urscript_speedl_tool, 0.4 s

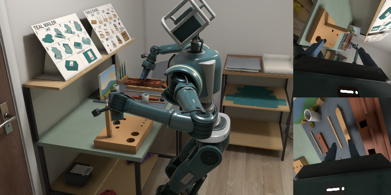R -43 735 2079, -42 89 -15, 47 36 81, 36. L -155 563 1203, -20 49 85, -10 -87 48, 110. Base. Camera 835, -1 39 92, 100 3 0

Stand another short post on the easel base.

speedl(in_tool([0.045, 0.231, -0.072, -0.25, 0.39, -0.50]), a=5) # right
rq_move(172) # right
speedl(in_tool([0.000, 0.000, 0.000, 0.00, 0.00, 0.00]), a=5) # left
rq_move(0) # left
set_base([0.000, 0.000, 0.000])
